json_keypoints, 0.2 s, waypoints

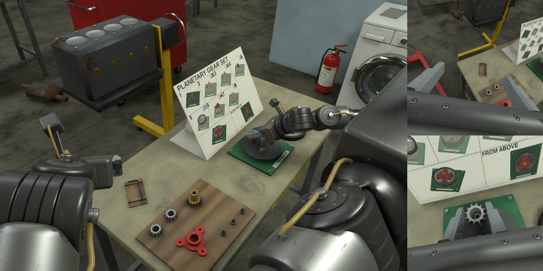R 536 -270 75, 77 7 -64, 10 -100 0, 39. L 491 382 403, 72 -40 -56, -53 -84 -8, 110. Base. Camera 45 527 821, 53 -56 -64, -72 -69 1
{"right": {"points": [443.6, -278.7, 151.1, 532.9, -240.3, 74.7, 538.6, -299.1, 74.7]}, "left": {"points": [404.2, 430.0, 470.8, 456.5, 327.2, 397.8, 525.5, 436.9, 408.6]}, "base": [0.0, 0.0, 0.000]}

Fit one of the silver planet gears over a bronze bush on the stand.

{"right": {"points": [443.7, -278.7, 146.0, 534.8, -259.5, 69.6, 536.8, -279.8, 69.6]}, "left": {"points": [404.3, 430.5, 470.6, 456.6, 327.8, 397.6, 525.6, 437.4, 408.4]}, "base": [-0.2, 0.0, 0.000]}
